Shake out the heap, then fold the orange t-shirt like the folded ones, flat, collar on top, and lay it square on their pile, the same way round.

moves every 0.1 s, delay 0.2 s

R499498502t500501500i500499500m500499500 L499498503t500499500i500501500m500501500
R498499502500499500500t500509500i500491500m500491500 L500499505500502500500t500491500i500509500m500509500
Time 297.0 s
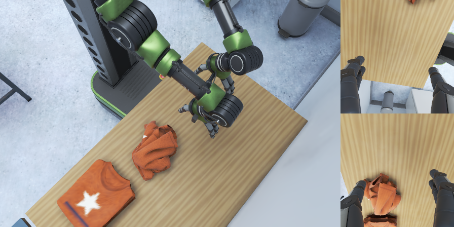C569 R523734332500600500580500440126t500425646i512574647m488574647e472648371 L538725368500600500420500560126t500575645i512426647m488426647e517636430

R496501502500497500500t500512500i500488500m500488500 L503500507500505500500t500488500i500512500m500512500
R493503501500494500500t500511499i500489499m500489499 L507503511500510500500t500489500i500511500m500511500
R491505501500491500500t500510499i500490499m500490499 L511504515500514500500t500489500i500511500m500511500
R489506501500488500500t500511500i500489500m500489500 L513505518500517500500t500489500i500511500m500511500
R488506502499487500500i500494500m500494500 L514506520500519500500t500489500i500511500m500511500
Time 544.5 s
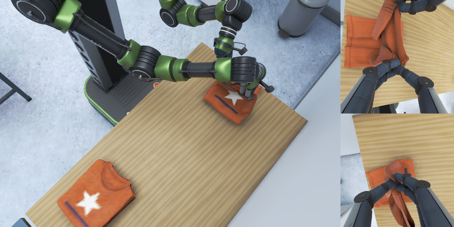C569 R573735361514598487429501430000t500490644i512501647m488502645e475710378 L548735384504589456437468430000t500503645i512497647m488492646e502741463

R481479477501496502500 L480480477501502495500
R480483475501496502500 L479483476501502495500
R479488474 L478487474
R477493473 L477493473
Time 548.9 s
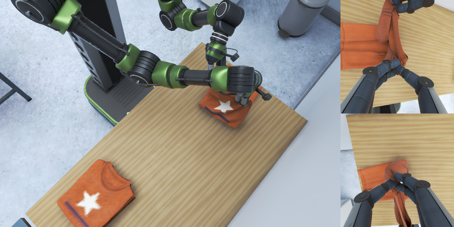C569 R567730352512599489433500425000t500490644i512501647m488502645e474709373 L541730376509590457433473431000t500503645i512497647m488492646e502740458

R512519519498504497500 L514518519499499506500
R513519519498504497500 L513519519499499505500
R512519519498504497500 L513519519498499505500
R512519519497504497500 L513520519498499504500
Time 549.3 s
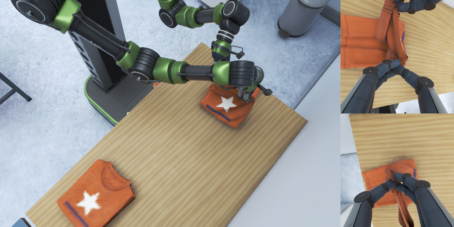C569 R572736359514598487430500429000t500490644i512501647m488502645e474711377 L546736382503590456436468430000t500503645i512497647m488492646e501742463

R512519518497504497500 L513520518498500505500
R512519517497504497500 L512520517498500505500
R510517514497504497500 L510517514
R507513511497503498500 L507513511499499503500
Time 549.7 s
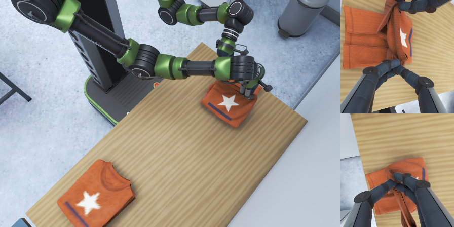C569 R576743365516597483427500432000t500490644i512501647m488502645e474713382 L551743388498589454439463430000t500503645i512497647m488492646e500743467

R503508507 L504508507
R501503503499501499500
hold
hold
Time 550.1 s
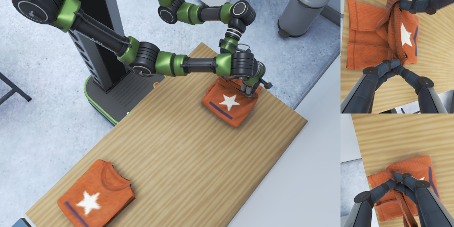C569 R579748368517596480425500434000t500490644i512501647m488502645e474714385 L554748391495588453441459431000t500503645i512497647m488492646e499743469

hold
R500501503500501500500 L500501502
R502504505 L502503504500500501500
R505507508499502499500 L505507508499500502500
R507510511499503499500 L508510511499500503500
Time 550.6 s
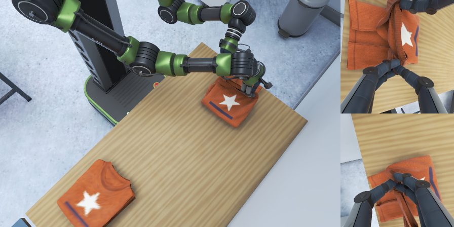C569 R579748368517596480424500435000t500490644i512501647m488502645e474714385 L554748392495588453441460430000t500503645i512497647m488492646e499743469

R508511512499503499500 L509512513499500504500
R509511513499503499500 L509512513499499504500
R509512513498503499500 L509512513499499504500
R509512513498503499500 L509512513499499504500
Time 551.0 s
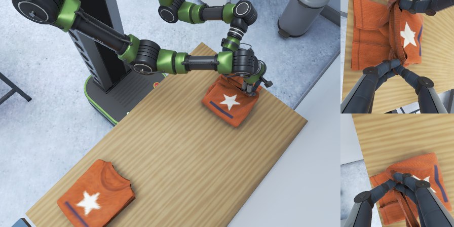C569 R581751371517596479423500437000t500490644i512501647m488502645e475713387 L556751394493587452442457431000t500503645i512497647m488492646e500743471

R509512513498503499500 L509512513499500504500
R509512513498503498500 L509513513498500503500
R509512513497503498500 L509513513498500503500
R509512512497503499500 L509513513498500504500i500526484
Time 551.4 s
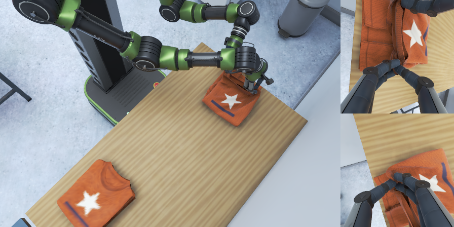C569 R585755376517596476420499440000t500490643i512501647m488502645e476712390 L560755399489586451445453431000t500503645i512497647m488492646e501743472

R510512513497503499500 L509512513498500504500
R509512513497503499500 L509512513497500504500
R507511511 L508510511497500503500
R505507508498502499500 L505508509498500503500
